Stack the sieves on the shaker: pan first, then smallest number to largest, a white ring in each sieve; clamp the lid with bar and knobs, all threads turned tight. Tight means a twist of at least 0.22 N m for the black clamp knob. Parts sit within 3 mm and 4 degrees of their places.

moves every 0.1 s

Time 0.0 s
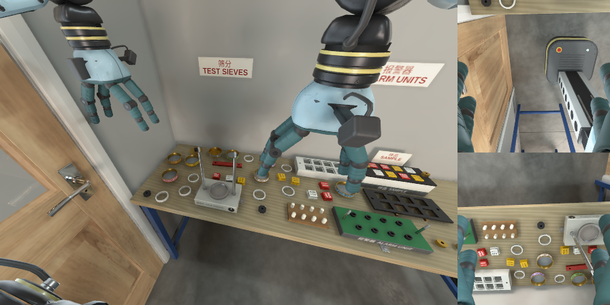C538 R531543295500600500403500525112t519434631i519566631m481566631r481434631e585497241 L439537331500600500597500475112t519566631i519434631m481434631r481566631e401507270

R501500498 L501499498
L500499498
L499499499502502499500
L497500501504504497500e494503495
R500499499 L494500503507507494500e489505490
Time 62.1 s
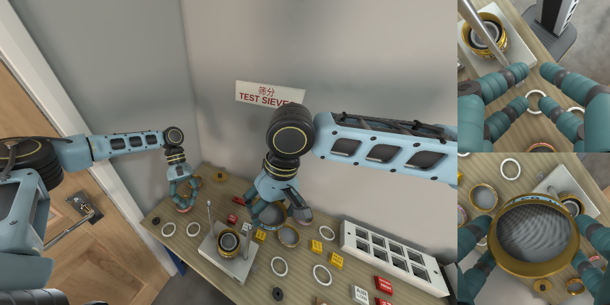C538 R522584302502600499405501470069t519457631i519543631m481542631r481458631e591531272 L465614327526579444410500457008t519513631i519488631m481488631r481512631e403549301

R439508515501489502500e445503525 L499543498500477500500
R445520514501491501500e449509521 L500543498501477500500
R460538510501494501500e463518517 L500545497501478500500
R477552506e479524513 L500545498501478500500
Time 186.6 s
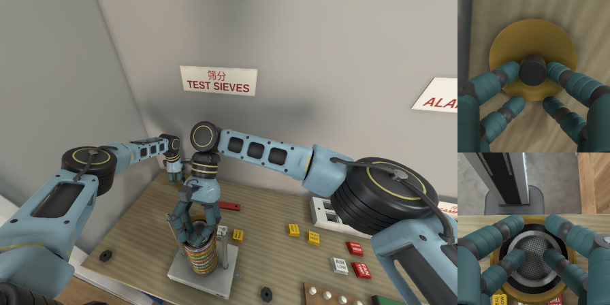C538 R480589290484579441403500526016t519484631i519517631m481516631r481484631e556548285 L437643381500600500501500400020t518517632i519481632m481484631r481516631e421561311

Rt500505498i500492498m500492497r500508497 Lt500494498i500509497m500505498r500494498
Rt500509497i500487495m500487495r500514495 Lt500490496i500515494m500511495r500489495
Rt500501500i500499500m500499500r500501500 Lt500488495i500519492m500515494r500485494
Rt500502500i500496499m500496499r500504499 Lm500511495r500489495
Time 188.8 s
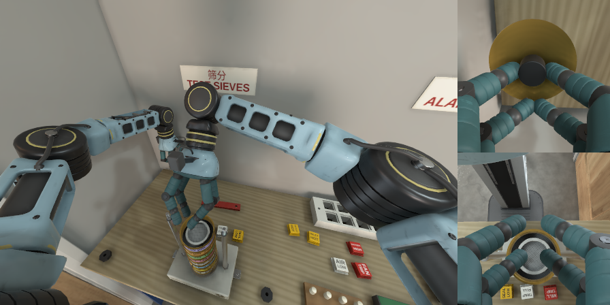C538 R480570290484579441403500526012t519486631i519514631m481514631r481486631e554540283 L438613381500600500479500402018t518516631i519482632m481494627r481507627e415547308

R524493494505500498500e524489498 L512483477500510500500
R538492492509500498500e539486496 L517474467500516500500
R547494490511500497500e546487493 L520470462500519500500
R554496489514500496500e553488488 L521469461500522500500
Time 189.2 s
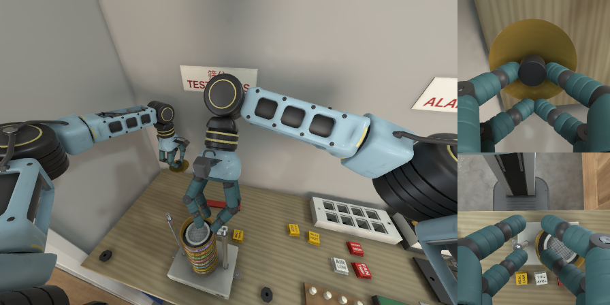C538 R494569288486586450403500526012t519486631i519514631m481514631r481486631e566536282 L443605370500600501460500408018t518516631i519482632m481494627r481507627e408542303

R558498489515500496500e555488483 L521469461499523500500
R560498488516499495500 L520469462499523499500
R560497488517499495500 L520470462499523499500
R560497488517500495500 L519471463499523500500
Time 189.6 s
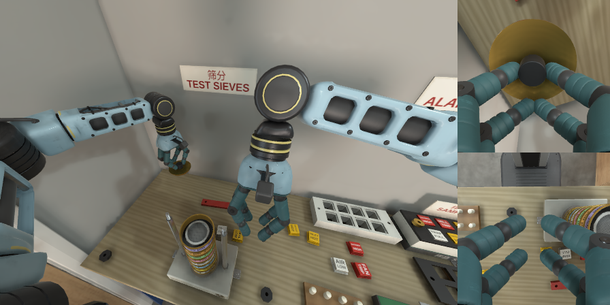C538 R515568285491595469403499526012t519486631i519514631m481514631r481486631e586532275 L450594357500600501436501423018t518516631i519482632m481494627r481507627e402539298

R559497488517500495500e549494466 L519472463499523500500
R559496488516500494500 L519472464499524500500
R557495488515500494500 L519472465499524500500
R552496489513500495500 L518472465499524500500
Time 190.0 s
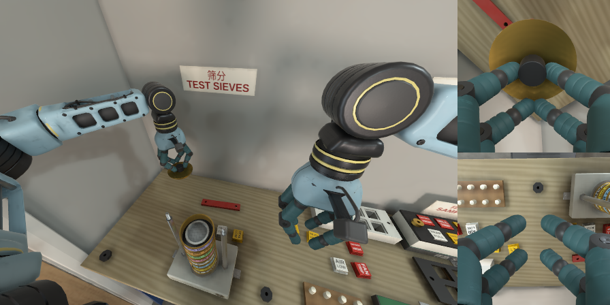C538 R535567282496599489403499526012t519486631i519514631m481514631r481486631e604531262 L457585345500600501416500445018t518516631i519482632m481494627r481507627e399537295

R546496491511499496500 L518473465499523500500
R538497492508499497500 L519474464499523500500
R530497494506500497500 L520476463499523500500e502488497
R519498496504500498500 L520478461499523500500
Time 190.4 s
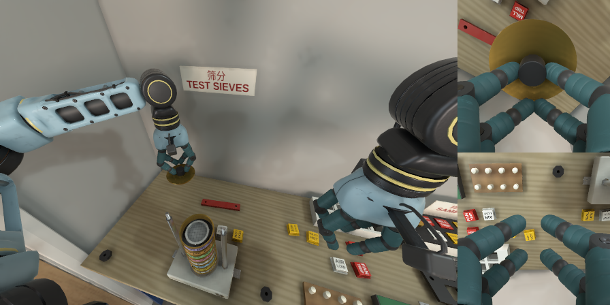C538 R548566280499600499403500526012t519486631i519514631m481514631r481486631e614534250 L463576333500600500404500471018t518516631i519482632m481494627r481507627e398534294

L521480460499524500500
L522482458499524500500
L523485456499524500500
L525489453499523500500
